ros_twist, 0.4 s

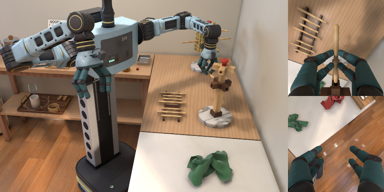R 452 -371 431, 37 -13 -92, 1 -99 14, 66, tips 19 -41 131, 19 41 131, -19 41 131, -19 -41 131. L 396 388 221, 0 0 -100, 43 90 0, 7, tips 19 12 131, 19 -12 131, -19 -12 131, -19 12 131. Base. Camera 1120 -798 897, -61 59 -53, 70 72 0

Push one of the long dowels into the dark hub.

right_twist: {linear: {x: 0.000, y: 0.000, z: 0.000}, angular: {x: 0.00, y: 0.00, z: 0.00}}
right_gripper: {position: 0.066}
right_thumb: {thumb_x: 0.000, thumb_y: 0.000, thumb_z: 0.000}
right_index: {index_x: 0.000, index_y: 0.000, index_z: 0.000}
right_middle: {middle_x: 0.000, middle_y: 0.000, middle_z: 0.000}
right_ring: {ring_x: 0.000, ring_y: 0.000, ring_z: 0.000}
left_twist: {linear: {x: 0.048, y: -0.022, z: 0.013}, angular: {x: 0.03, y: 0.07, z: 0.00}}
left_gripper: {position: 0.000}
left_thumb: {thumb_x: 0.000, thumb_y: 0.000, thumb_z: 0.000}
left_index: {index_x: 0.000, index_y: 0.000, index_z: 0.000}
left_middle: {middle_x: 0.000, middle_y: 0.000, middle_z: 0.000}
left_ring: {ring_x: 0.000, ring_y: 0.000, ring_z: 0.000}
cmd_vel: {linear: {x: 0.000, y: 0.000}, angular: {z: 0.000}}
